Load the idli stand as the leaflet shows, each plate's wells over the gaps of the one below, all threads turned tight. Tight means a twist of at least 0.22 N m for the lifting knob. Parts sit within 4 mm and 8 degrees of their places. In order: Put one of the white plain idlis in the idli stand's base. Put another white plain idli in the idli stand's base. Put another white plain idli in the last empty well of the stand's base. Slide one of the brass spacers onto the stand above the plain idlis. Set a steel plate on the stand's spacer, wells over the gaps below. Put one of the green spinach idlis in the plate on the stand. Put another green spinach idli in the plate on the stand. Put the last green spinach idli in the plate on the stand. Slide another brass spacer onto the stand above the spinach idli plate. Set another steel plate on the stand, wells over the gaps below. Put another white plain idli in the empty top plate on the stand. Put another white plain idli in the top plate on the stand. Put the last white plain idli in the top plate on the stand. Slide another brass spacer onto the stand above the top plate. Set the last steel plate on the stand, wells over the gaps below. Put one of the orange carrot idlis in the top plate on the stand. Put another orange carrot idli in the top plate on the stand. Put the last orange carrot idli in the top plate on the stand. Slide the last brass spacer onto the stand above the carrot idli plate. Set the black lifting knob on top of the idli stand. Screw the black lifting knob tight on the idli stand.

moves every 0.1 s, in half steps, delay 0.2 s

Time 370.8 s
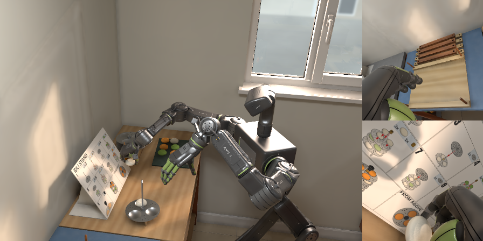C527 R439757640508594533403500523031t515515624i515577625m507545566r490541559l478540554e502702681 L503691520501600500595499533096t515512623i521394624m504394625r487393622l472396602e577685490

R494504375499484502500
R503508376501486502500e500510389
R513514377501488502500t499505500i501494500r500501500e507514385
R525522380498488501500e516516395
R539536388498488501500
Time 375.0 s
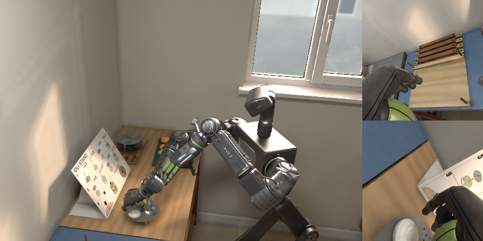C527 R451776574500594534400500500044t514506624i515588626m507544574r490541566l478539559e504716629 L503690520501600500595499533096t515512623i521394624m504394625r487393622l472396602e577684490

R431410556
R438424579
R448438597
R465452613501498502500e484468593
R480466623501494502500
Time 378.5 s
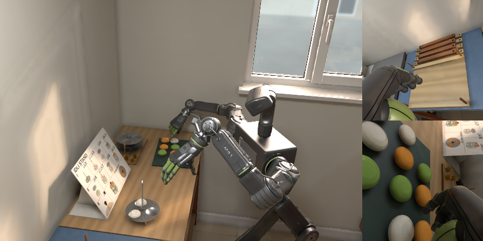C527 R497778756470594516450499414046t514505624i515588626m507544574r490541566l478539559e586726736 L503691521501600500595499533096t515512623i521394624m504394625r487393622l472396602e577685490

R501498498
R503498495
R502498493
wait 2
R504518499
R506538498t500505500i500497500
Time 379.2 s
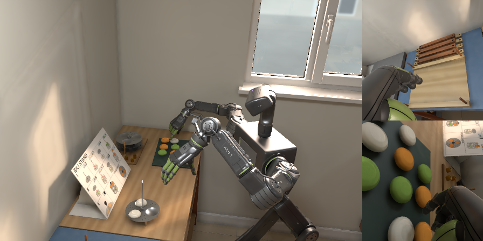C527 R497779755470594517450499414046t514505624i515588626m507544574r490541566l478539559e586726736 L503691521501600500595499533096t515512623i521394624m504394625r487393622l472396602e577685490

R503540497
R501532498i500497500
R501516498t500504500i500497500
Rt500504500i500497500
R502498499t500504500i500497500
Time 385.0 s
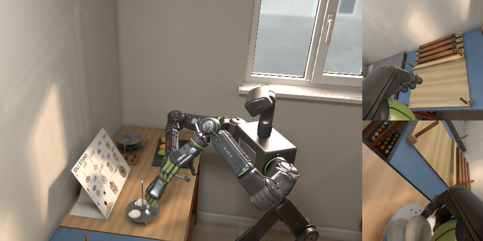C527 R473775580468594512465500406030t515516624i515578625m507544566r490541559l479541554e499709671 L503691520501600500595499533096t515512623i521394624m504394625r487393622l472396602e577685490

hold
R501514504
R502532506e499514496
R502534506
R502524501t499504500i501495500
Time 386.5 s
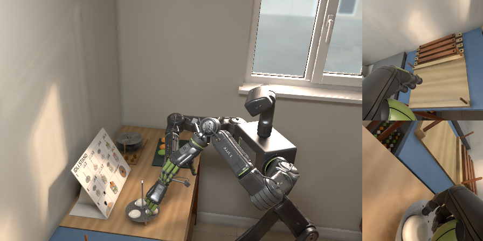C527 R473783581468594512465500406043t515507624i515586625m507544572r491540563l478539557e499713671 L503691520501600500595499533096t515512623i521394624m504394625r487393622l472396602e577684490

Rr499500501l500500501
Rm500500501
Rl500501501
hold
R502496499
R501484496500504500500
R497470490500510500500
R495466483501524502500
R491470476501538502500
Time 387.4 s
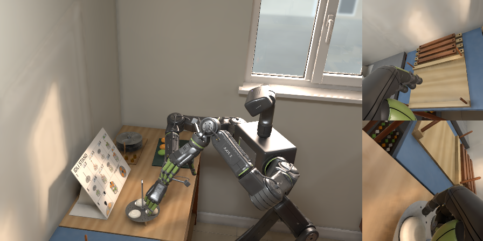C527 R473781580469594512463500407043t515507624i515586625m507544574r490540566l479539560e499712670 L503691520501600500595499533096t515512623i521394624m504394625r487393622l472396602e577685490

R488476472500546500500
R484482474500548500500e498496430
R482486476500550500500e501494427
R480488481501550502500
R476490484501550502500
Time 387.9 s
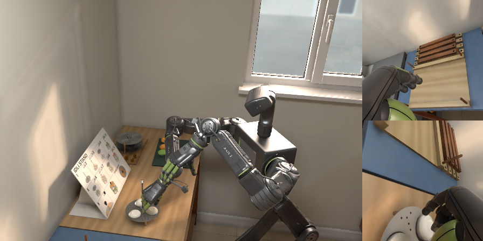C527 R470774574476594523431500428043t515507624i515586625m507544574r490540566l479539560e498710657 L503691520501600500595499533096t515512623i521394624m504394625r487393622l472396602e577685490

R473490487500548500500
R473496493500548500500
R471498500501550502500
R468498505501550502500e514504443
R467500510500548500500
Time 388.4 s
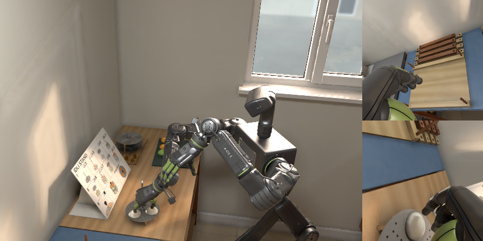C527 R463773570490594532405500468043t515507624i515586625m507544574r490540566l479539560e500712640 L503691520501600500595499533096t515512623i521394624m504394625r487393622l472396602e577685490

R469502516500546500500
R470506519500542500500
R474504518501532502500
R482502516501520502500
R491500511500510500500
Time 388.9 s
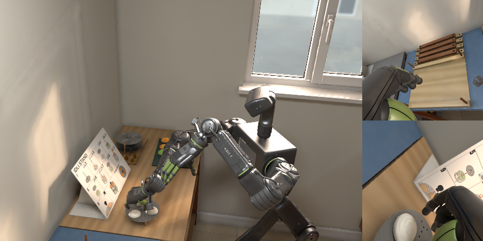C527 R455774573505594534401501511043t515507624i515586625m507544574r490540566l479539560e505715627 L503691520501600500595499533096t515512623i521394624m504394625r487393622l472396602e577685490

hold
hold
hold
R500516500e506524492
R499534498e510540493
R502538499
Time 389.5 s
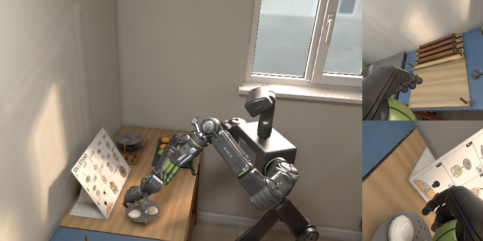C527 R453775575507594534402500518043t515507624i515586625m507544574r490540566l479539560e506718624 L503691520501600500595499533096t515512623i521394624m504394625r487393622l472396602e577684490

R502528501
R502512501
hold
R501498504
hold
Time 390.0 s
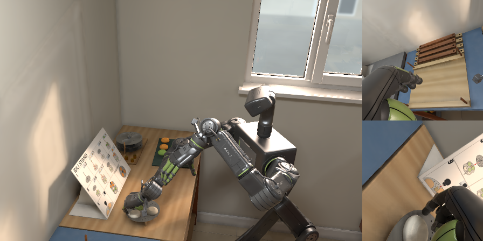C527 R453783574507594534402501518043t515507624i515586625m507544574r490540566l479539560e507723622 L503691520501600500595499533096t515512623i521394624m504394625r487393622l472396602e577685490

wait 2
Rt500503500i500498500
Rt500505500i500496500m500500498r500501498l500500498
R501498502t500502500i500498500m499500500r501500500l500499500
Rt500505500i500496500m500500498r500500499l500500499
Ri500495500m500500501r500500501l500500501
Ri500495500r500500501
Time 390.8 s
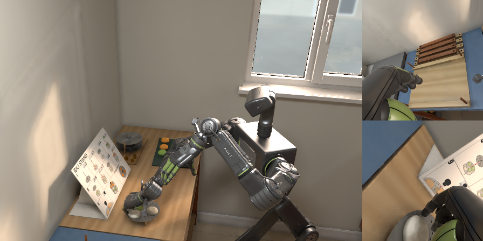C527 R453783574507594534402501518038t515510624i515584625m506544574r490540565l478539559e507723622 L503691520501600500595499533096t515512623i521394624m504394625r487393622l472396602e577685490

Rt500503500i500495500
Rt500504500i500495500
Rt500499500i501500500
Rt501503500i501496499m500500499r500500499l501500499
R501496504m500500497r500500498l501500498
Rt501504500i500495500r500500497l501500497
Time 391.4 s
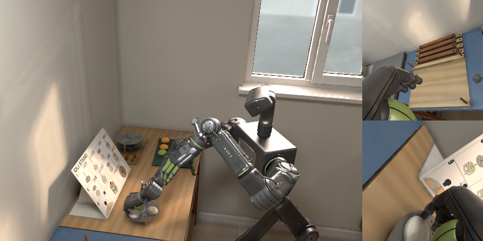C527 R453783574507594534402501518031t514514624i515578626m506544574r490540566l478539559e507723622 L503691520501600500595499533096t515512623i521394624m504394625r487393622l472396602e577685490

R504496505t500504500m500500497r500500497
R504496507t500504500m500500497l500501498
R502498508t500505500i500496500r500501498
R502500506i500495499m500500498l500501499
Rt500502500i500498500m500501500
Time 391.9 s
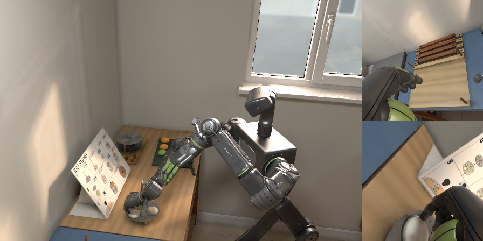C527 R453782574507594534402501518028t515517624i515575626m506544570r490540562l479539556e507723623 L503691520501600500595499533096t515512623i521394624m504394625r487393622l472396602e577685490

Rt500499500i500501500m500500501r500499501l500499501
Rt500497500i500503500l500499501
Rt500495500i500505500
R501500504t500489500i500511500m500500502r500500501l500500501
Rt500491500m500500503r500500502l500500502
Rt500496500i500505500m500500503
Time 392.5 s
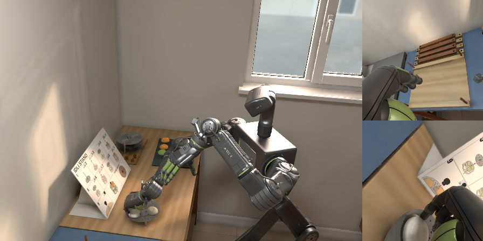C527 R453783575507594534402501518033t515513624i515579626m506544570r490540562l478539556e507723623 L503691520501600500595499533096t515512623i521394624m504394625r487393622l472396602e577685490

Rm500500502r500500502l500500502
Rm500500502
Rr500501502l501500501
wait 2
R495478504
R481454508t500505500i500495500
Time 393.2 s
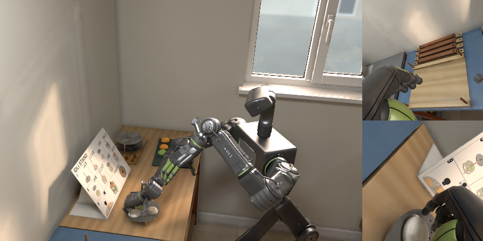C527 R453783575507594534402501518042t515507625i515586626m506544574r490540566l479539559e507723623 L503691520501600500595499533096t515512623i521394624m504394625r487393622l472396602e577685490

R462430520496504501500t500511500i500489500
R446416535492510502500i500489500
R438414558489516503500t500510500i500490500
R440418579487520504500t500502500
R448430597483522505500t500502500e475462576
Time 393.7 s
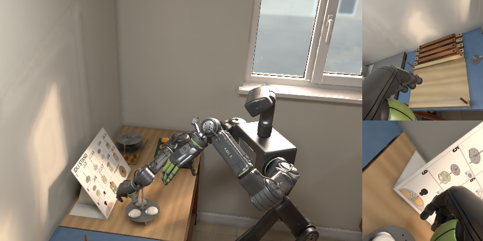C527 R441764582508596528403500525026t515518625i515575626m506544574r490541566l479539559e504714627 L503691520501600500595499533096t515512623i521394624m504394625r487393622l472396602e577685490

R461442612481524508500t500500499i500497500e474466602
R475458625481526508500t500504499i500495499m500500498r500500498l500500499
R487470629481528508500t500502500i500500499m499500500r499500500l500499500
R493482631482530510500i500502500m500500501
R502494631481530512500m500500501r500500501l500500501
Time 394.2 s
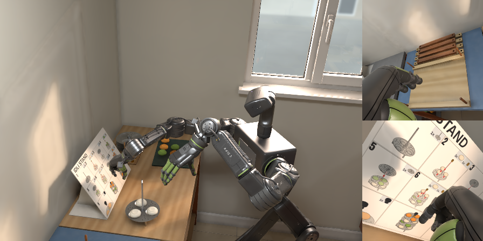C527 R431751608506599512410500544020t515522624i515569625m506544573r490541565l479539559e499707649 L503691520501600500595499533096t515512623i521394624m504394625r487393622l472396602e577685490

R508506631481530514500e520512623
R512512630483532513500 L502498501
R516520629483532513500
R518528628484530515500
R518534624484530517500
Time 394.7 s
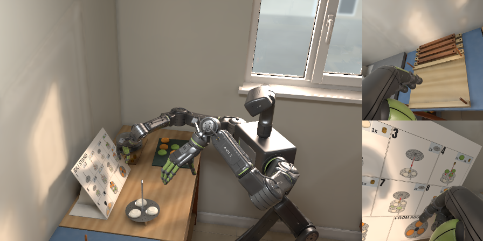C527 R432753647493599492429500571021t515522624i515572625m506543574r490540566l479539560e505711690 L503691521501600500595499533096t515512623i521394624m504394625r487393622l472396602e577685490

R520538621486530517500e556518583
R520544617488528516500e560510576
R520550615490526516500
R519556613492524515500
R518556609494522514500
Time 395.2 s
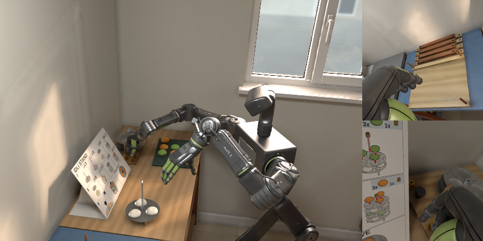C527 R435763677475596484449501586021t515522624i515572625m506543574r490540566l479539560e518715710 L503691521501600500595499533096t515512623i521394624m504394625r487393622l472396602e577684490

R515554598496520514500
R510550583497516509500
R507536557498508507500
R503522532499504504500
R504508513
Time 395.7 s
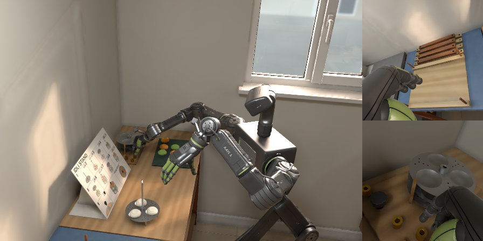C527 R438779704462591485465501594021t515522624i515572625m506543574r490540566l479539560e531718722 L503691521501600500595499533096t515512623i521394624m504394625r487393622l472396602e577685490

R503500503
hold
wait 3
R503496497
R503494495
hold
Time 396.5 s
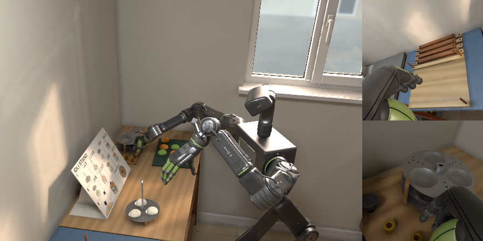C527 R438781707460591486466500594021t515522624i515572625m506543574r490540566l479539560e533719723 L503691521501600500595499533096t515512623i521394624m504394625r487393622l472396602e577685490

hold
hold
R502512499
R502528499t500504500i500496500
R502530499t500504499i500496499m500500499r500500499l500500499
R504522499t500505500i500495500m500500501r499500500l501500500
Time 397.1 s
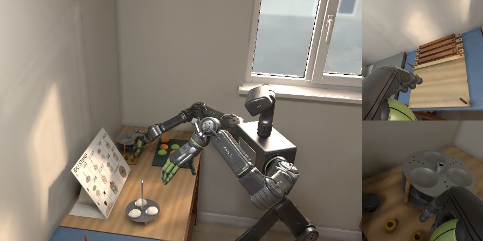C527 R438782707460591485466500594021t515522624i515572625m506543574r490540566l479539560e533719723 L503691521501600500595499533096t515512623i521394624m504394625r487393622l472396602e577685490

R504512499t500504500i500495500m500500501l501500500
hold
Rt500504500i500495500
Rt500504500i500495500r501500500
Ri500495500
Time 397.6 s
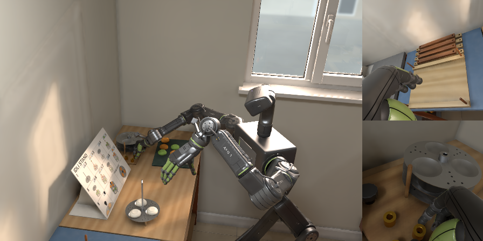C527 R438788707460591486466500594011t515528624i515565625m506543575r490540566l479539560e532721722 L503691521501600500595499533096t515512623i521394624m504394625r487393622l472396602e577685490

Rt500501500i500499500
Rt500503499i501496499m500500498r500500499l500500499
Rm500500497r500500497l500500498
Rt500504499i500495499m500500497
Rm500500497r500500497l500500498
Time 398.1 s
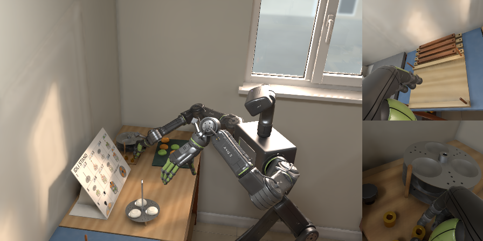C527 R438787707460591486466500594007t515530624i516562626m506543574r490540566l479539559e532721722 L503691521501600500595499533096t515512623i521394624m504394625r487393622l472396602e577685490

Rl500501498
Rm500500498
R503494497t501506499i501495499r499501499
R503474491500496500500i501495498m500500498r499501498l500500499
R502452480500490500500t501507498i501494498m500500498l500500498
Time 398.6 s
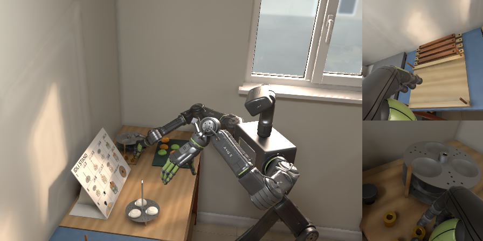C527 R438787707460591486466500594007t515530624i515561626m506544570r490541562l479540556e532721722 L503691521501600500595499533096t515512623i521394624m504394625r487393622l472396602e577685490

R508432456500478500500m500500498r500501498
R512418430500466500500m500500498
R515418412500458500500t501506499
R514426402500450500500r500500499
R514438402500448500500e499484502
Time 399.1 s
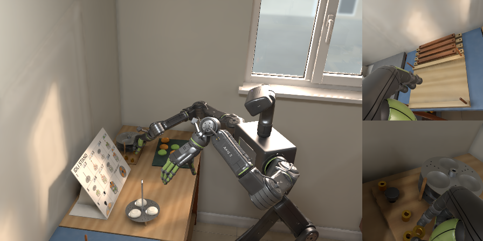C527 R440772695464591478448500585006t515531624i516561626m506544567r490542560l478540554e534717724 L503691521501600500595499533096t515512623i521394624m504394625r487393622l472396602e577685490

R515446404498448501500
R516452406498448501500
R514456406498448501500
R513458404500446500500
R512460402500446500500
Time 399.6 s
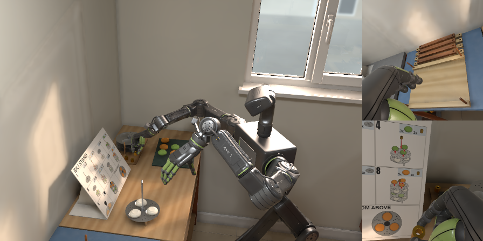C527 R444757668479591463414500551006t515531624i516561626m507544567r490542559l478540554e534714724 L503691521501600500595499533096t515512623i521394624m504394625r487393622l472396602e577685490

R512460400498448501500
R511460398498448501500e459492468
R511458392500448500500e450488459
R512456388501450502500
R511458390501454502500
